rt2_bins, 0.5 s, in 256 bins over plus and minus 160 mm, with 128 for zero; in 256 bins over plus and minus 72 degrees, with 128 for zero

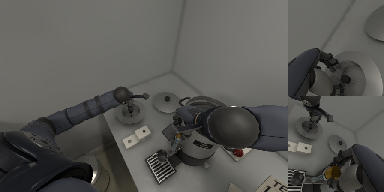R 374 45 291, 0 0 -100, 79 62 0, 25, tips 14 25 125, 24 65 126, 6 65 126, -10 40 66, -21 39 60. L 501 351 106, 0 0 -100, -86 -51 0, 33, tips 15 -23 125, 24 -71 126, 6 -71 125, -10 -40 66, -21 -39 59. Base. Camera 120 41 683, 61 35 -71, 50 -87 0

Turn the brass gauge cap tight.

0 127 128 128 127 128 72 234 129 140 125 127 122 127 128 122 126 128 127 124 129 128 124 128 128 128 128 128 128 167 128 128 128 128 128 128 128 128 128 128 128 128 128 128 128 128 128 128
